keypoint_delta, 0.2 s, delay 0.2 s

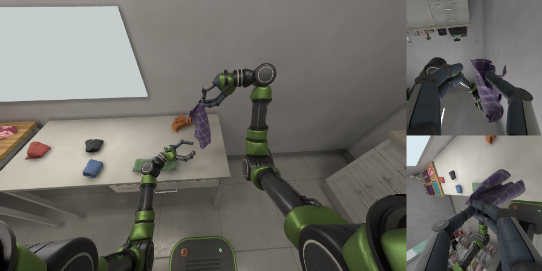R 8 353 500, -68 73 3, 73 68 -3, 0, tips 0 -6 145, 12 5 147, -12 6 146. L -63 617 447, 98 -12 18, -20 -17 97, 40, tips 0 29 145, 12 -28 146, -12 -28 146. Base. Head -3 49. Camera 1600, 0 75 66, 100 0 0

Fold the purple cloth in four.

R500500500497497500504503500t500512495i500490495m500491496 L523497504499498505501500496t500500500i500500500m500499500 B500500500 E499501
